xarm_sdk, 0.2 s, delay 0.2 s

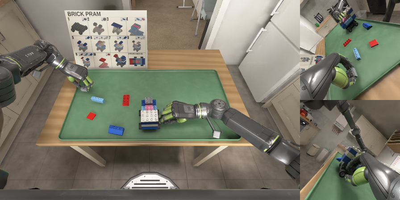R 368 -59 44, -1 69 -72, -2 72 69, 12, tips 15 33 125, 24 60 125, 6 60 125, -10 40 66, -21 39 59. L 555 332 46, 0 0 -100, 13 99 0, 26, tips 15 -26 124, 23 -66 126, 6 -67 125, -10 -40 61, -21 -40 55. Base. Head 0 55. Camera 96 0 595, 57 0 -82, 0 -100 0
right.set_servo_cartesian([367.5, -59.1, 44.2, 136.0, 0.1, -178.9])
right.set_gripper_position(107)
right.move_thumb(15.4, 33.2, 124.7)
right.move_index(23.6, 60.2, 125.0)
right.move_middle(6.0, 60.4, 125.2)
right.move_ring(-10.1, 40.4, 66.1)
right.move_little(-21.3, 39.4, 59.4)
left.set_servo_cartesian([554.8, 332.2, 46.3, 179.9, 0.2, 172.6])
left.set_gripper_position(230)
left.move_thumb(15.1, -25.5, 124.3)
left.move_index(23.2, -66.1, 125.6)
left.move_middle(6.2, -66.9, 125.1)
left.move_ring(-9.6, -39.9, 60.8)
left.move_little(-20.7, -39.7, 54.8)
base.move(0.0, 0.0, 0.0)
head.move(0.0, 55.1)

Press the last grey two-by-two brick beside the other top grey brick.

right.set_servo_cartesian([367.1, -55.0, 32.4, 136.0, 0.2, -178.9])
right.set_gripper_position(105)
right.move_thumb(15.4, 33.3, 124.1)
right.move_index(23.6, 60.4, 125.0)
right.move_middle(6.0, 60.4, 125.5)
right.move_ring(-10.1, 40.6, 65.8)
right.move_little(-21.0, 39.5, 59.5)
left.set_servo_cartesian([546.8, 307.9, 141.3, 179.9, 0.3, 174.6])
left.set_gripper_position(98)
left.move_thumb(17.1, -50.3, 116.3)
left.move_index(21.5, -52.3, 121.6)
left.move_middle(5.6, -55.0, 120.6)
left.move_ring(-9.5, -40.8, 57.5)
left.move_little(-21.0, -40.5, 51.8)
base.move(0.0, 0.1, 0.0)
head.move(0.1, 55.0)
